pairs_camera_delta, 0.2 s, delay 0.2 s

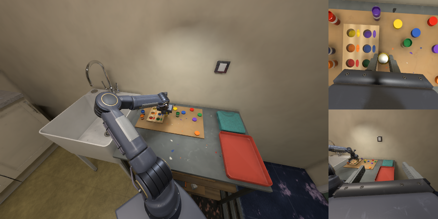R 463 286 105, 1 -60 80, 100 -3 -4, 110. L 15 24 875, 11 38 92, 97 17 -19, 31. Base. Head 56 43. Camera 1506, 0 -73 -68

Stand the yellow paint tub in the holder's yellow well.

R: position x=+0 y=+0 z=+0 | L: position x=-80 y=-43 z=+39 rotation rx=+0.3 ry=-5.6 rz=-5.0 grip=-4 | base forward=+0 left=+0 turn_left=+0.0
